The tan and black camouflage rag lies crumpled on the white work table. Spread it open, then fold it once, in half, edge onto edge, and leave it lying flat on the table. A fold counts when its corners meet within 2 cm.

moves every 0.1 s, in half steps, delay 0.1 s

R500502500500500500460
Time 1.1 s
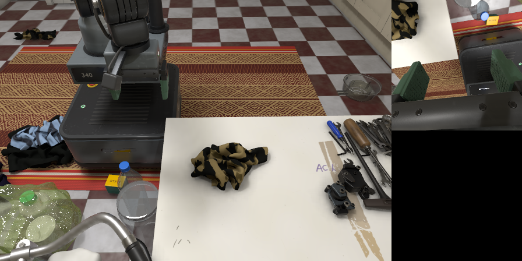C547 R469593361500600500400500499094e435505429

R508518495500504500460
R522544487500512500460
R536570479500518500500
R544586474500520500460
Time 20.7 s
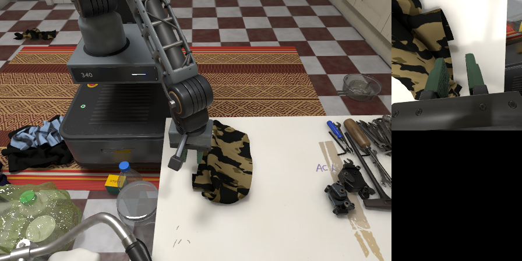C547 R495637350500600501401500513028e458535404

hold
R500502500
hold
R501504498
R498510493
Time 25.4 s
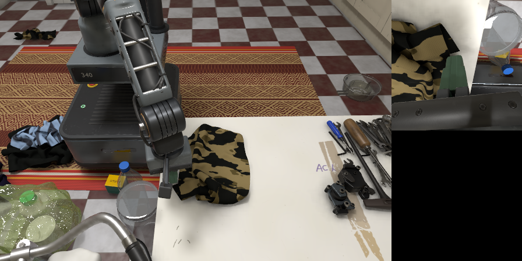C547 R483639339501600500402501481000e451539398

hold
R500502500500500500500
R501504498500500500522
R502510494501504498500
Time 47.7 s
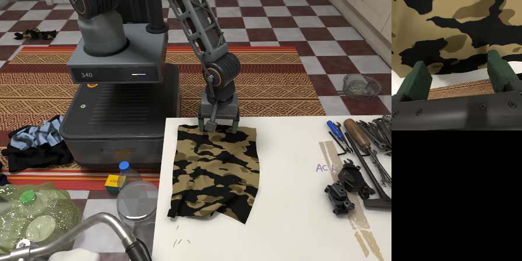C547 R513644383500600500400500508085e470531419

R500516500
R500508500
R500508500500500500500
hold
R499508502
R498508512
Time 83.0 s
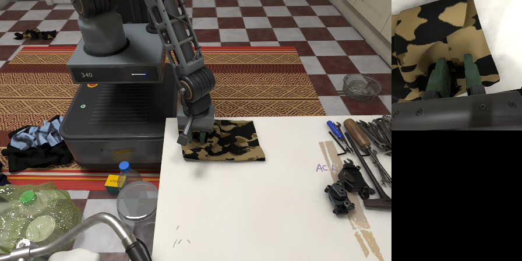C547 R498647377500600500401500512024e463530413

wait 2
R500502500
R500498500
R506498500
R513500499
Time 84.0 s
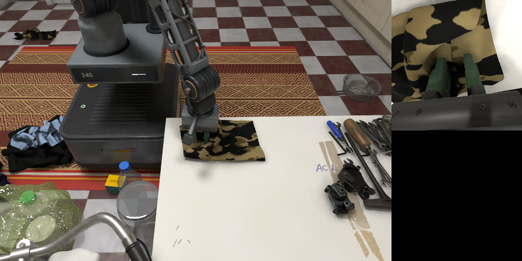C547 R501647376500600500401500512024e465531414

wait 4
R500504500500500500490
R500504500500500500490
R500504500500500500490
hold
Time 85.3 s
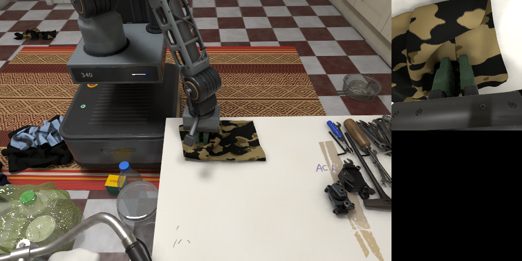C547 R501647376500600500401500512009e465531413

hold
hold
R500504500
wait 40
R492488499499498502537
R484470498
R482458496500496500500
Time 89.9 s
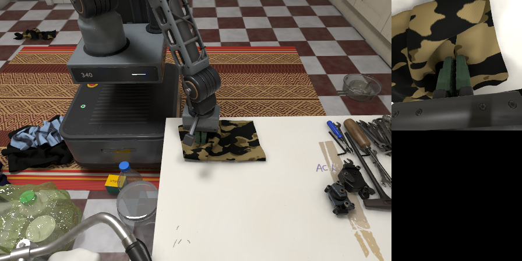C547 R501646376500600500401500511003e464530414

R485454494500492500500
R500456496500490500500
R517462494500488500500
R530474494502488501500
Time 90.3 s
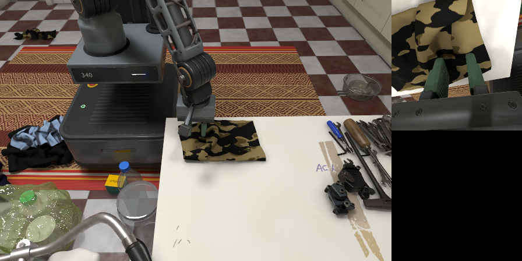C547 R498637375500600499400500506033e460524416

R532484495502490501500
R520494497
hold
hold
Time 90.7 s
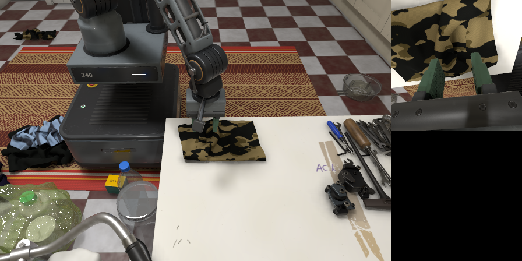C547 R504632374500600500400500499042e461524417

R515516495500500500513
R527528491
R526540493
R515544495
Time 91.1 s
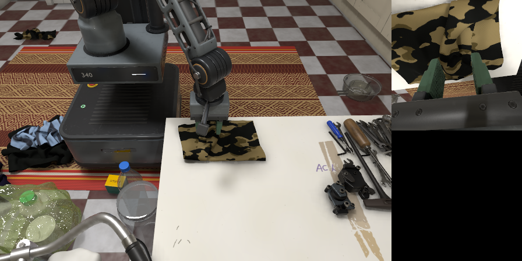C547 R507635373499600501400499500042e463527416

R508548496
R503544499
R500538500
R500530500
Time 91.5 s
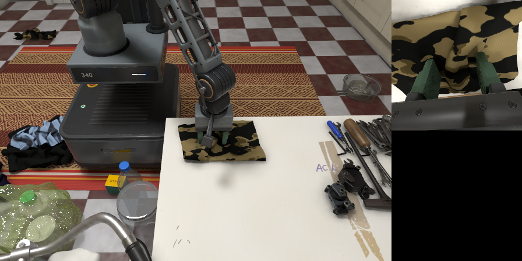C547 R509644373499600501400499500055e467534413

R500518500
R500508500
hold
hold
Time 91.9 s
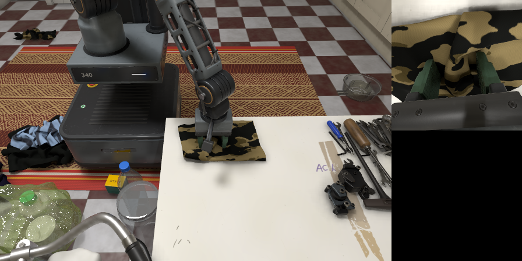C547 R509647372500600500400500500055e468536412

hold
R493508502500502500539
R486508503500504500500
R482508504500506500500
R482508502
R482508502500504500500
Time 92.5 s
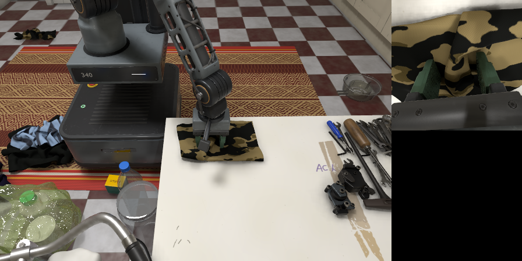C547 R507647373500600500400500502055e467535412

R484508503500504500500
R489508502500504500500
hold
hold
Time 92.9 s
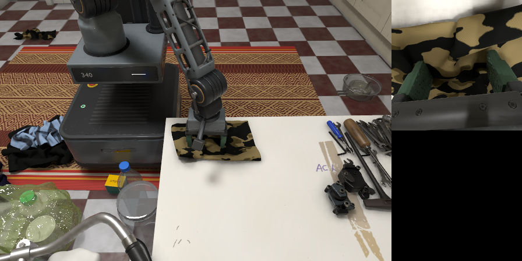C547 R504647373500600500400500505087e466533412

R497506501
R497492501
R497474503
R492452505
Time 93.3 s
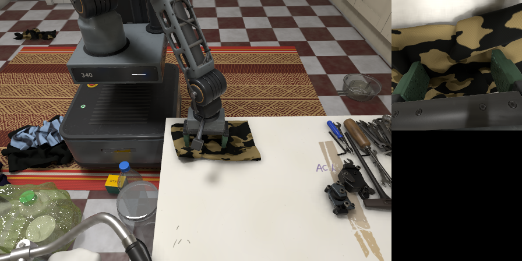C547 R504647373500600500400500505094e466533412

R482442513500498500500
R464448527502496501500
R449460539502494501500
R449470539500494500500
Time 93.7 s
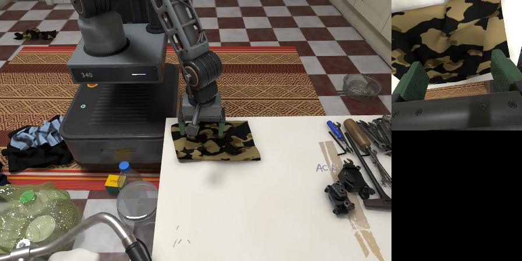C547 R500636376500600500400500503094e461524417

R460476532500494500500
R476488519
hold
hold
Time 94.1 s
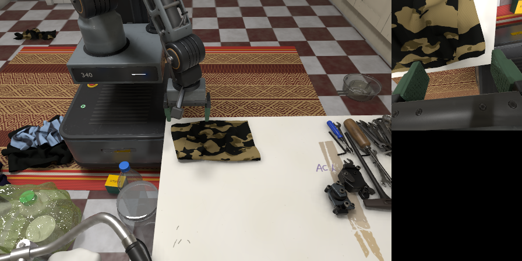C547 R492630383500600500400500500094e454516422

hold
R499510491500502500460
R497520484500504500460
R496524482500506500460
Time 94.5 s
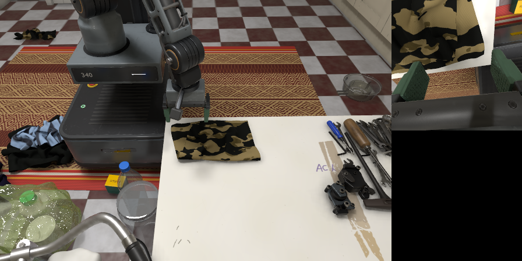C547 R491631382500600500400500501094e455516422

R496524482500508500500
R497522480500508500500
R496524482500506500460
R496522482500506500460
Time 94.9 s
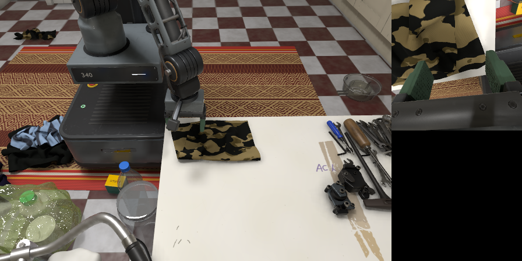C547 R491636378500600500400500506075e456520418

R496524482500506500460
R499526485498504499465
R501528492
R503528497500502500500
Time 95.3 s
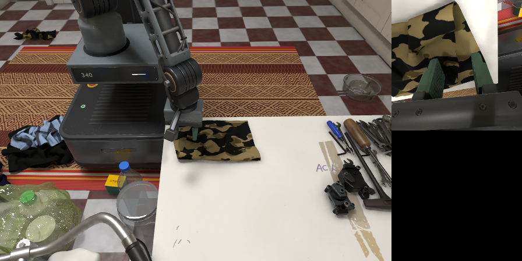C547 R490641374500600500400500509039e457524414

R504530500
R506528500
R506524502
R504516501
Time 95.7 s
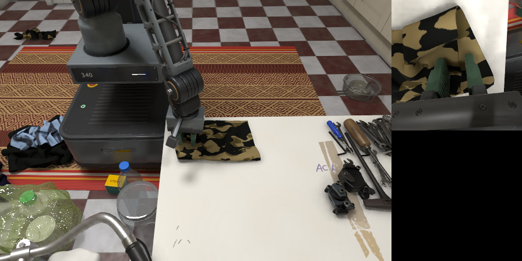C547 R491647374500600500401500510026e459528412

hold
hold
hold
R500506500499500502490
R500506500499500502490
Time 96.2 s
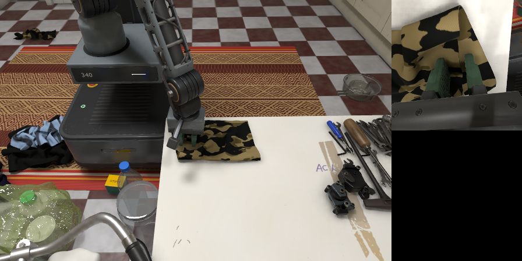C547 R491647374500600500401500510026e460529411

R502506501500500500490
R499506502500500500490
R497506501500500500492
R497506501499500502492
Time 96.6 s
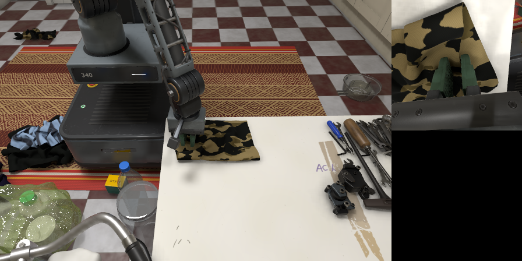C547 R492647374500600500401500510016e460529411

R499504502499500502492
hold
R498506499500500500495
hold
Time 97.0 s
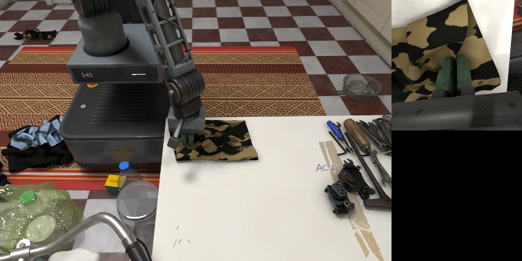C547 R492647374500600500401500510007e460528412

hold
hold
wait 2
R502506501
R508506501
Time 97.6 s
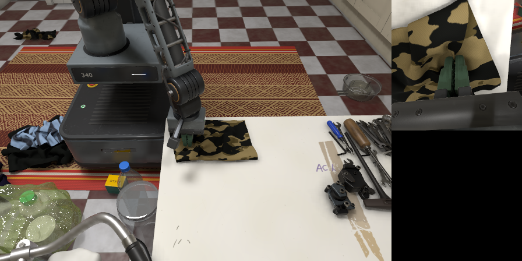C547 R492647374500600500401500510002e460529411

R511506500
R511506500
R509506499
hold
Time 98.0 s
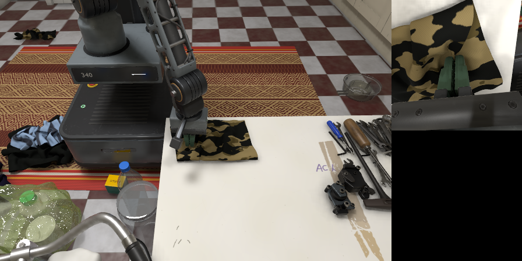C547 R493647374500600500401500510002e461529412

hold
hold
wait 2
R493492502500492494500
R486480503499486487500
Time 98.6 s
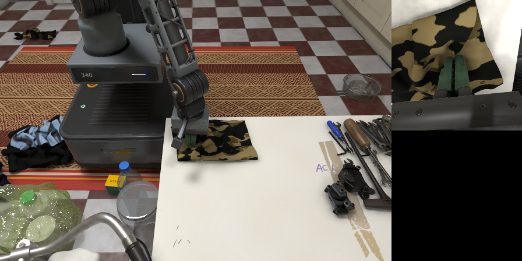C547 R494647374501600500400501510002e461529412

R480474503500480478500
R477480504502474473500
R474488505503470469500
R472498507504470467500
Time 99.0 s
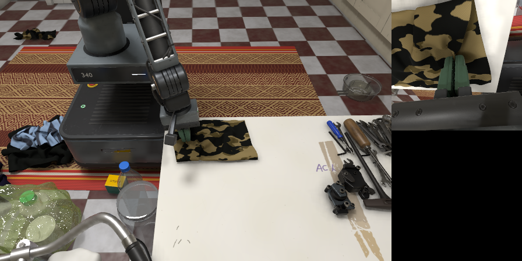C547 R490642375517599501402517494002e455524412

R480512503502480473500
R489522502501488481500
R495520502502494490500
hold
